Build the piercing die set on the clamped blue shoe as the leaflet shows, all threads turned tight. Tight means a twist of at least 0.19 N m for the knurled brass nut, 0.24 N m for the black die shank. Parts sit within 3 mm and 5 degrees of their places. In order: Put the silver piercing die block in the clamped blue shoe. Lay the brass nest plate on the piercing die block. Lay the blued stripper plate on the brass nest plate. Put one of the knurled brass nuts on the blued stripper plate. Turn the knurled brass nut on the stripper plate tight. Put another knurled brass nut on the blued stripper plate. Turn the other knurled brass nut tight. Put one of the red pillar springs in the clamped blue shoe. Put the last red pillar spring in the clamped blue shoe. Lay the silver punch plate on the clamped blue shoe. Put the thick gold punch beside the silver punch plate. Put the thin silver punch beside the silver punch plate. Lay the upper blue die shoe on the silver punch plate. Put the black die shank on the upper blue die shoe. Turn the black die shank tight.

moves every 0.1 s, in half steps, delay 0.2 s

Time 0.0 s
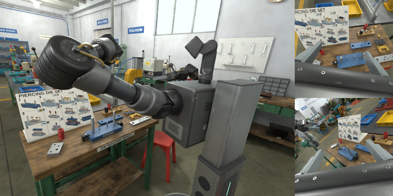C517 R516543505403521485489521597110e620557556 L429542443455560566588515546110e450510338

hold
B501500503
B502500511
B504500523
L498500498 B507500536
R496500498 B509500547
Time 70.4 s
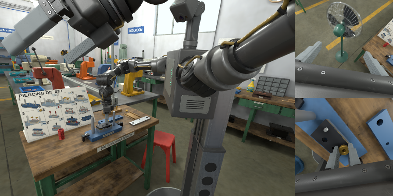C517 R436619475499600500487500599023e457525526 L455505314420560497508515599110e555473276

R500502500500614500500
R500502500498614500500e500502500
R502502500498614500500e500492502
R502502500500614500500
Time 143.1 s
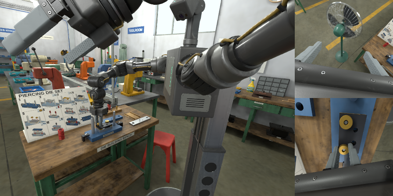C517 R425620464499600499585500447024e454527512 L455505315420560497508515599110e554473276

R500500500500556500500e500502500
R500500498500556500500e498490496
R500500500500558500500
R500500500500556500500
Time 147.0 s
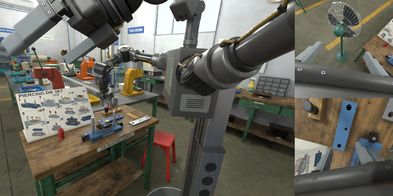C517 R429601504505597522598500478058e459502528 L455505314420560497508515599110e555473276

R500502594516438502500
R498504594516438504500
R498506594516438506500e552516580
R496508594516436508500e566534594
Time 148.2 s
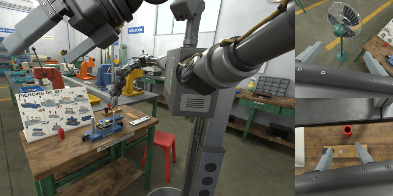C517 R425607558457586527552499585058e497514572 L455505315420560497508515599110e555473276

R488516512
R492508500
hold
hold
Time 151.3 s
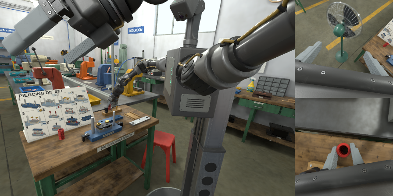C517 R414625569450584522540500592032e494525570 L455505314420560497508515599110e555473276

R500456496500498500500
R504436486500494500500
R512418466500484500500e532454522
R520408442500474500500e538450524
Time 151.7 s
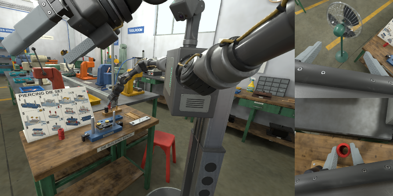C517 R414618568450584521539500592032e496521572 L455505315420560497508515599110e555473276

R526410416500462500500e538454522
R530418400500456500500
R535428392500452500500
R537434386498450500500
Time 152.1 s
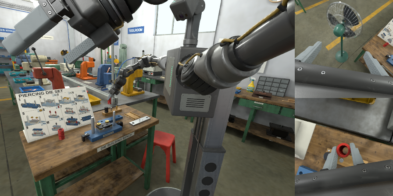C517 R418603557446584512521500598032e502514575 L455505315420560497508515599110e554473276

R539444382498448498500
R539448380500446500500
R541454380500446500500e494478496
R541458380500446500500e486474492
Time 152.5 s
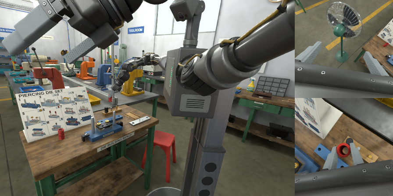C517 R426590535446584493488500599032e507509577 L455505315420560497508515599110e555473276

R543464376498444498500
R545470376500444498500
R545476378500444500500
R545484378498444500500
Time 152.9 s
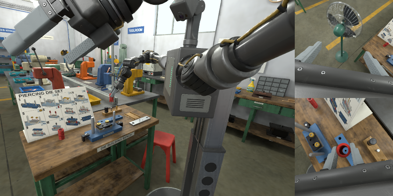C517 R435582509453584473450500586032e503504575 L455505314420560497508515599110e555473276

R545498384498448500500e446488468
R541508394498452500500
R530518424500466500500
R518524452500478500500
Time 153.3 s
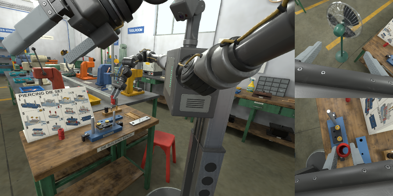C517 R444581487465584458423500564032e493502569 L455505315420560497508515599110e555473276

R510524478500490500500
R504518492
hold
hold
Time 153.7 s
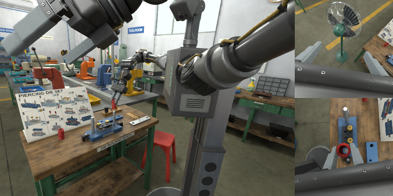C517 R446585480469584455417500556032e489504566 L455505314420560497508515599110e555473276

R500500500
hold
hold
R500504500498498500500
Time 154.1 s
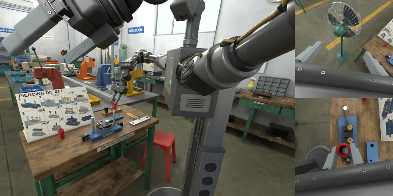C517 R446585480469584455417500556032e488505566 L455505314420560497508515599110e555473276

R500508500
R500510500
R500510500
R502512500
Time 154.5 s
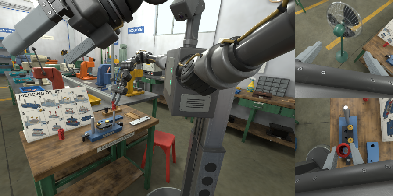C517 R446587480470583454416500555032e488506566 L455505315420560497508515599110e555473276

R502516500
R500518500
R500522500
R500528500
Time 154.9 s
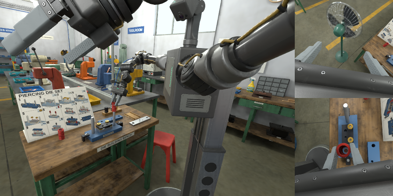C517 R446589480470584454416500555032e488508566 L455505314420560497508515599110e555473276

R500538500
R500550500
R500560500e490532494
R502564500
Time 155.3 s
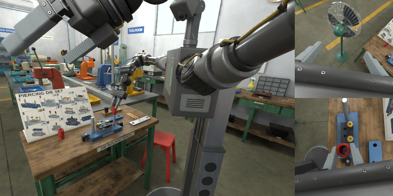C517 R446596480470584454416500555032e487511566 L455505314420560497508515599110e555473276

R502564500
R502562500
R500556500
R500542500
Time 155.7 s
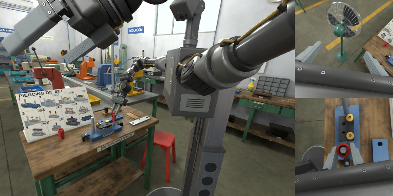C517 R446610480470584454416500555032e485521564 L455505314420560497508515599110e555473276

R500532502
R500520502
R500514502
R502508500
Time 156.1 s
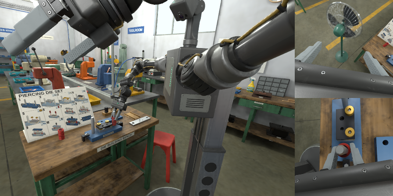C517 R446617480470583454416500555032e485526563 L455505314420560497508515599110e555473276

hold
hold
R502502500500500498510
R502500500
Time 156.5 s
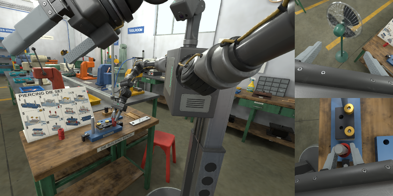C517 R446618480470583454416500555032e485526563 L455505314420560497508515599110e555473276

hold
hold
hold
hold
hold
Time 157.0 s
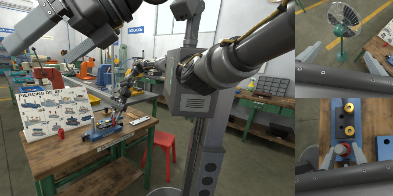C517 R446618480470584454416501555042e485526563 L455505314420560497508515599110e555473276

R502494504
R504484508
R510468516
R516454524500500500516
R518434532500502500500e538452532
R516420532500506500500
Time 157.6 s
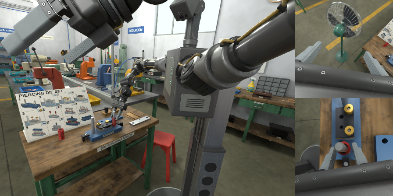C517 R447615482470584454416501555042e487524565 L455505314420560497508515599110e555473276

R494412520500512500500
R468416500500520500500
R440436476500526500500
R420456458500530500500e430462448
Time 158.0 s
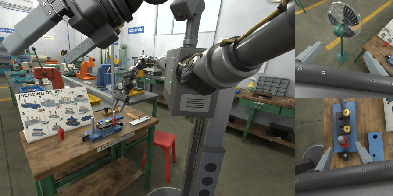C517 R449600487468583455419500558058e494515570 L455505315420560497508515599110e555473276

R408476446500530502500e414468430
R406488442500530502500
R410500440500528502500
R408506440500528502500
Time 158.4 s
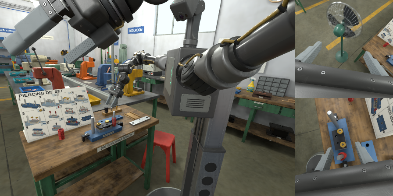C517 R435590480460583462431500572058e482508561 L455505314420560497508515599110e555473276

R408514440500528502500
R406520438500528502500
R408528438500526502500
R408532440500524502500e444526398
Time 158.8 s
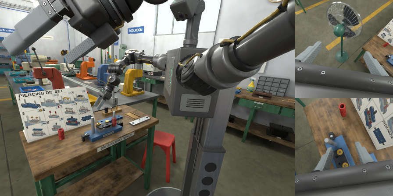C517 R415592467452583471448500585058e464508539 L455505315420560497508515599110e555473276

R410538444500522502500e454526398
R410544446500520502500
R416550450500518502500
R424552456500514502500
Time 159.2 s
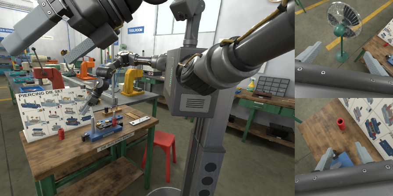C517 R397598455447582479462500593058e454513519 L455505314420560497508515599110e555473276

R438550468500510502500
R454544478500506502500
R470534490
R482522496
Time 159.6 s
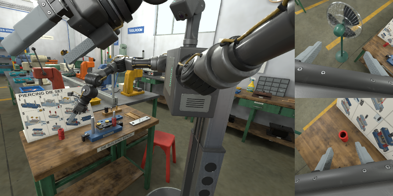C517 R385607447446582483470500595058e452521506 L455505314420560497508515599110e555473276

R492512500500500500500
hold
hold
hold
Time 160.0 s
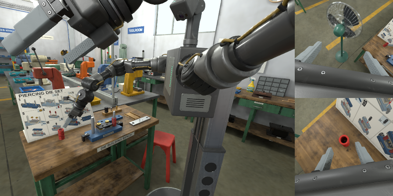C517 R380612445445582484472500596058e451525501 L455505314420560497508515599110e555473276

R498504500 Le504506504
R494510500
R488520498
R480524496
R476536494
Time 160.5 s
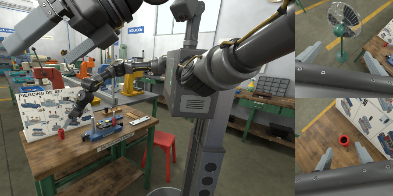C517 R380613445445582484471500596058e451527501 L455505314420560497508515599110e555474276

R474540492
R474540492
R478534494
R484524496
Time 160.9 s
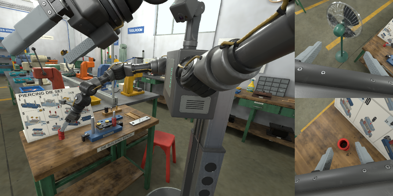C517 R375619444445582484471500596058e452532495 L455505314420560497508515599110e555474276

R490514498
hold
R498502500
hold
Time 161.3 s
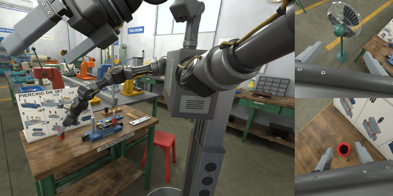C517 R372625443445582484471500596058e453537489 L455505314420560497508515599110e555474276

R500500500500500500460
R500500500500500500460
R500500500500500500460
R500498500500500500460
R502500500500500500468
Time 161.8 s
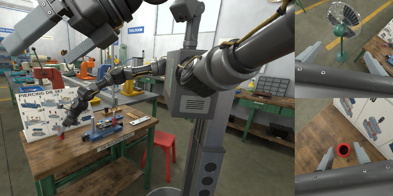C517 R372625443445582484472500596044e453538488 L455505314420560497508515599110e555474276

hold
hold
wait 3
R500490500
R500480502
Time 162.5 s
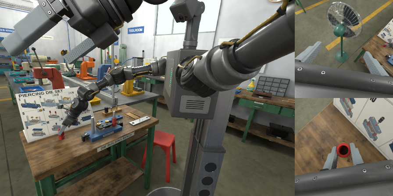C517 R372625443445582484472500596032e453538488 L455505314420560497508515599110e555474276

R502460502
R512446504
R530426504
R552418508
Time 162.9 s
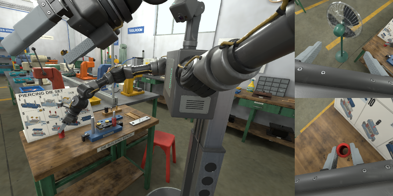C517 R372620443445582484472500596032e452535490 L455505314420560497508515599110e555474276

R570412512
R580414516
R588416516e508430564
R592422516e512430554
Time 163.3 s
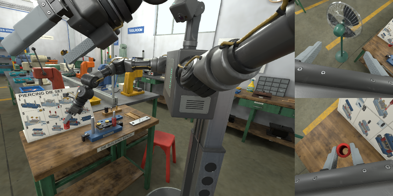C517 R382604445445582484472500596032e451523502 L455505314420560497508515599110e555474276

R598428516
R600436518
R598448518
R590464516
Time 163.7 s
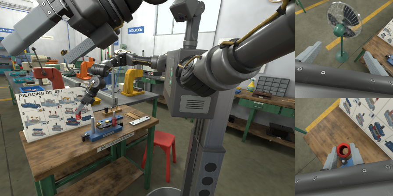C517 R401589448445582484471500596032e453510514 L455505314420560497508515599110e555474276

R568488512
R542506508
R520516502
R508516500
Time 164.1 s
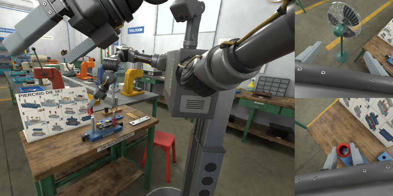C517 R416583452445582484471500596032e456503520 L455505315420560497508515599110e555474276

hold
hold
hold
R500504502
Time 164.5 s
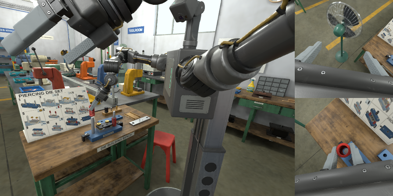C517 R418586452445582484471500596032e455504520 L455505314420560497508515599110e555474276

R500508502
R500512502
R500510500
R500514500e498506496
R500518500e498506496
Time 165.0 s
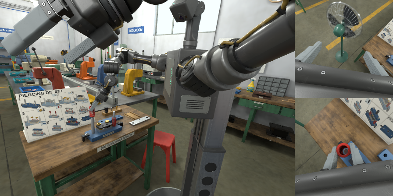C517 R418588452445582484472500596032e455506520 L455505314420560497508515599110e555474276

R500524500e498514498
R500528500
R502542500
R500554502
